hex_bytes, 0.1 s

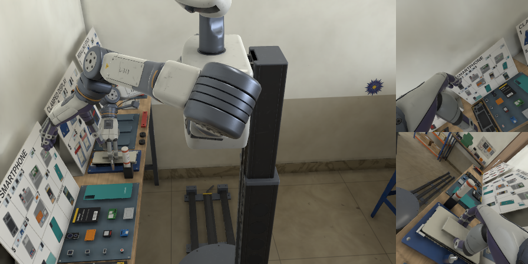R -339 860 1166, -3 99 -10, 9 -10 -99, 31, tips 15 24 124, 24 70 125, 6 70 125, -10 43 56, -22 42 51. L -302 503 737, 0 100 0, 100 0 2, 96, tips 15 12 123, 21 -106 124, 4 -106 125, -13 -107 122, -28 -104 102. Base. Camera 902, -1 55 84, 100 2 0

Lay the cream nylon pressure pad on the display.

7FA7E780A82A803801D4C800800800800800800800800800800800800800800800800800800800800800000800800800800800800800800800800800800800800800800800800
